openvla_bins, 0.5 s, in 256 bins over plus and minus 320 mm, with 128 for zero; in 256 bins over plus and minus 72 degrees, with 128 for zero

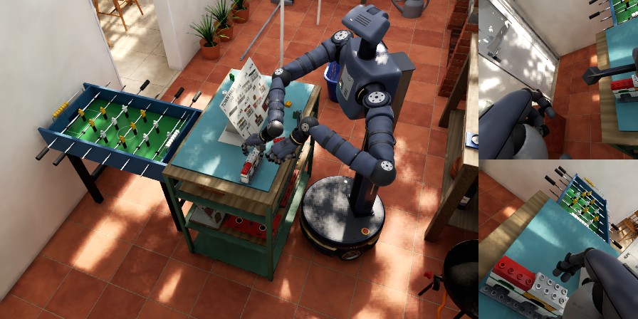R 69 -24 1900, 6 66 75, -91 -27 32, 57, tips 15 11 124, 24 83 126, 6 83 126, -10 41 65, -21 39 59. L 172 3 1635, 7 65 76, 99 -15 3, 35, tips 15 -12 111, 15 -81 112, 6 -43 74, -10 -40 66, -21 -39 59. Base. Camera 2437, -7 -65 -76

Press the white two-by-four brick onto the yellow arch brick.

135 133 129 129 128 128 153 128 128 128 128 128 128 128 128 128 128 128 129 128 128 129 128 128 128 128 128 128 95 128 128 128 128 128 128 128 128 128 128 128 128 128 128 128 128 128 128
